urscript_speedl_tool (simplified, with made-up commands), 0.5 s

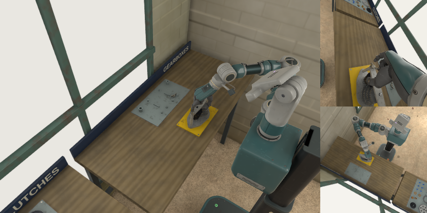R 209 929 858, -1 100 0, -96 -1 -27, 36, tips 15 17 124, 17 94 125, 7 43 74, -10 41 66, -21 39 60. Base. Camera 1091, 0 73 68, 100 0 0

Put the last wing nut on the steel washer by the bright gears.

speedl(in_tool([0.000, 0.000, -0.002, 0.00, 0.00, 0.00]), a=5)
rq_move(181)
set_thumb([0.000, 0.000, 0.000])
set_index([-0.002, -0.030, 0.000])
set_middle([0.000, 0.000, 0.000])
set_ring([0.000, 0.000, 0.000])
set_little([0.000, 0.000, 0.000])
set_base([0.000, 0.000, -0.002])
